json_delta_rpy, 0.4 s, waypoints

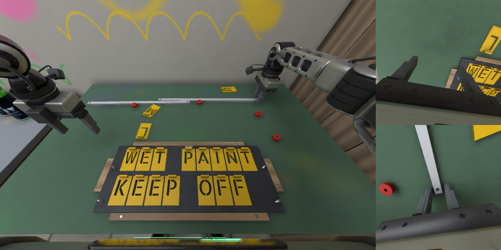R 608 -338 14, 0 0 -100, 100 0 0, 28. L 351 327 100, 0 0 -100, -2 -100 0, 90. Base. Head 0 50. Camera 117 0 396, 65 0 -76, 0 -100 0

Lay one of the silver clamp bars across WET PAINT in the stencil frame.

{"right": {"position": {"x": 0.8, "y": 5.4, "z": 38.4}}, "base": {"forward": 0.1, "left": 0.0, "turn_left": 0.0}}
